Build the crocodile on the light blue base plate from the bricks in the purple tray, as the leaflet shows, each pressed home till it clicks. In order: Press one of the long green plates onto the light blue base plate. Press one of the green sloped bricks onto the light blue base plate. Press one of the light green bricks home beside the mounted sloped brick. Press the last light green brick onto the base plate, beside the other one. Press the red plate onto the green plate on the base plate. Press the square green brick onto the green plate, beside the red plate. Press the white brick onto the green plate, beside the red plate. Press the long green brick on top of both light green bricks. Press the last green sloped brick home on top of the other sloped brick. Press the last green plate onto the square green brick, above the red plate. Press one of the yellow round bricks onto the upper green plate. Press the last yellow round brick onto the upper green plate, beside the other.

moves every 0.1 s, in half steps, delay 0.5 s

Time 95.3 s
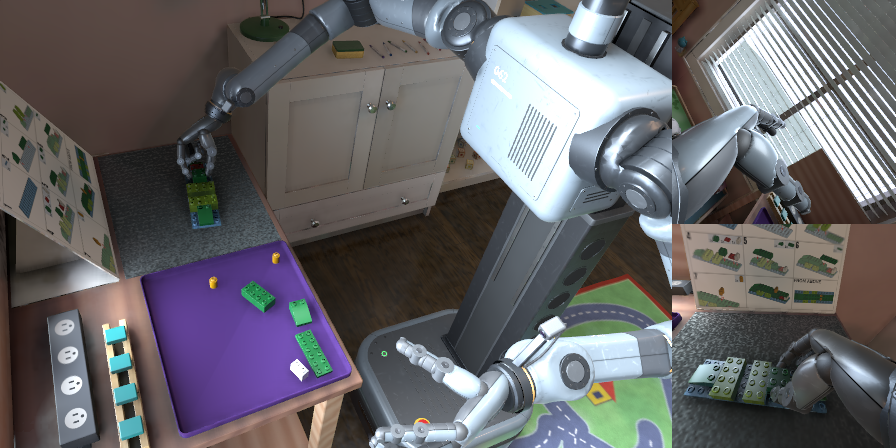C544 R439702495515587453401514493013t516526623i525566625m506545563r486543556e528609542 L533638325404497527527492596096t517513622i529394623m506393625r482393621e667654366

R502510501
R502518501
R502520501
R503522503
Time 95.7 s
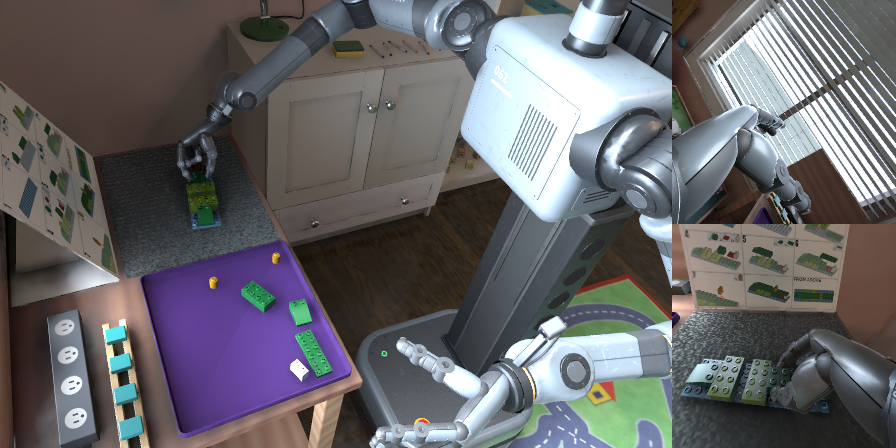C544 R439703495514587453401513494013t517526623i525566625m506545563r486543556e528610542 L533638325404497527527492596096t517513622i529394623m506393625r482393621e667654366

R503526503
R503528503
Rt503530489
R505528504
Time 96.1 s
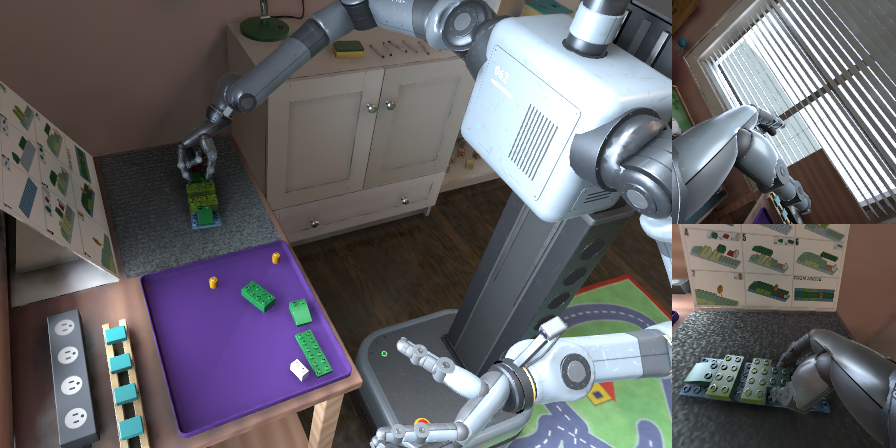C544 R439704495514587453401512494014t517526623i525566624m506545563r486543556e528611542 L534638325404497527527492596096t517513622i529394623m506393625r482393621e667654366

hold
R505528504
R505526504t502523493i498479492
R504514501t501508498i500493498
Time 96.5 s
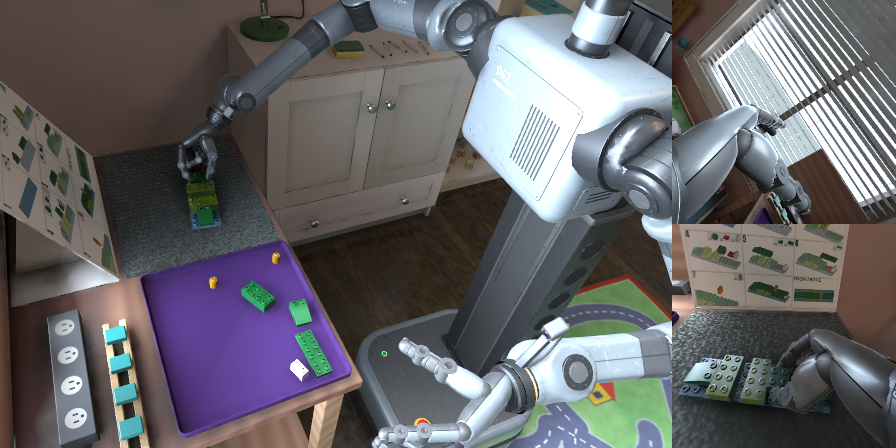C544 R439705495513587452401512494014t518525623i525566624m506545563r486543556e528612542 L534638325404497527527492596096t517513622i529394623m506393625r482393621e667654367

R502504501500500500500t500499500i500501500
R500502500i500501500
Rt500498500i500501500
Rt500498500i500502500
Rt501494500i501505500m500500502r500499502
Rt501495500i501507500m500499505r500499505
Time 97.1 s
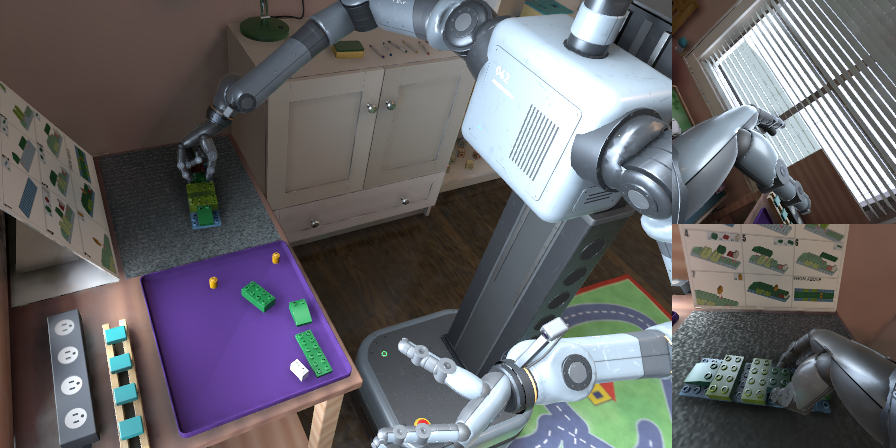C544 R439704495513587452401512494015t516525623i525566624m506545563r486543556e528611542 L534638325404497527527492596096t517513622i529394623m506393625r482393621e667654366

Rt500497500i500504500m500500506r500498506
R500496500t500499500i500503500m500500506r500498506
R500482500m500500506r500499505
R503468499m500499505r500500504
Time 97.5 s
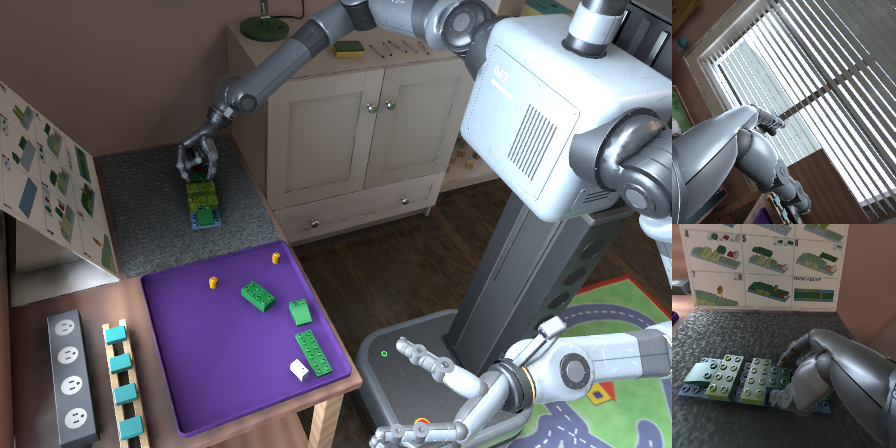C544 R439705495513587452401512494020t516521623i526570624m506545564r486542557e528611542 L533638325404497527527492596096t517513622i529394623m506393625r482393621e667654366

R509470484502506501500
R520480464502510501500
R526486452498512499500m500500501
R535490440498514499500e533530521
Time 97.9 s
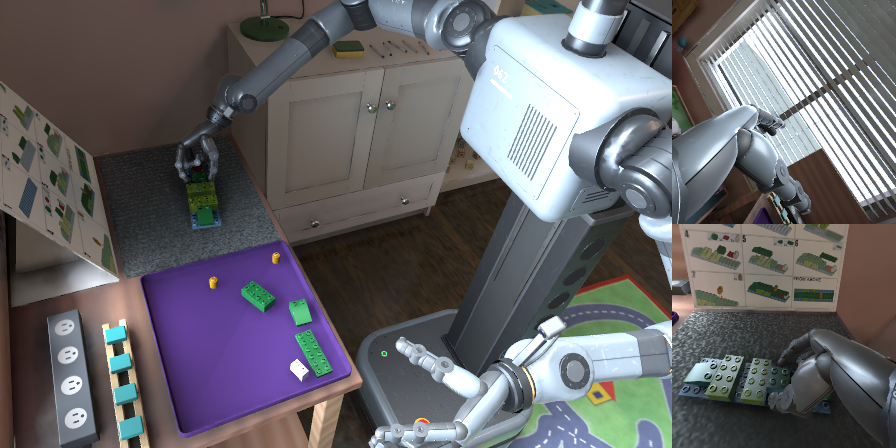C544 R439703495513587452401512494026t517518623i526575624m506545571r487540564e529610543 L533638325404497527527492596096t517513622i529394623m506393625r482393621e667654366

R542488423498518499500e540562519
R548486413498522499500e536564512
R550486407499522502500e523560499
R550490405499522502500e514562490
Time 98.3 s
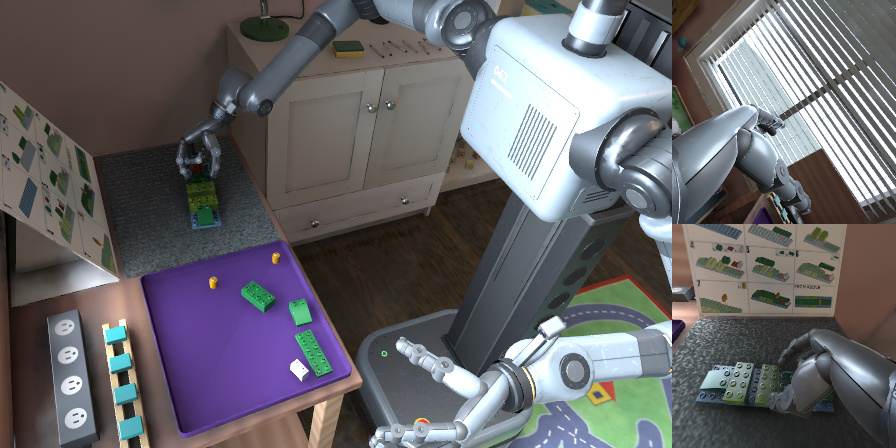C544 R442698490511587453401512499026t517517623i526575624m506544574r487540566e529605544 L533638325404497527527492596096t517513622i529394623m506393625r482393621e667654366

R550492405499522502500e505564478
R551494403499522502500e500566468
R552496406498522499500e495568458
R552496406498520499500e490568448
